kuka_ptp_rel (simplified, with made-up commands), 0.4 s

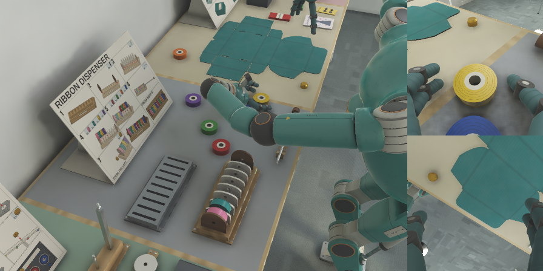R joints 126 114 -85 120 111 -96 89, 379 -401 983, 0 0 -100, 57 -82 -1, 126, tips 0 -75 146, 12 74 147, -12 74 147. L joints 95 19 -64 47 131 -83 -16, 468 -133 803, -61 -64 -48, -66 74 -15, 88, tips 0 52 145, 12 -54 146, -12 -51 146. Torso joints 383. Base. Camera 284 1079 1750, 23 -69 -68, -95 -31 -1

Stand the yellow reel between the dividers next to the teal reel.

L: PTP_REL {A1 -0.04, A2 -0.09, A3 -0.01, A4 -0.14, A5 -0.03, A6 -0.01, A7 -0.10}
L: GRIP(63.5)
L: SET_thumb({thumb_x 0.0, thumb_y -17.5, thumb_z -0.2})
L: SET_middle({middle_x 0.0, middle_y 19.7, middle_z -0.2})
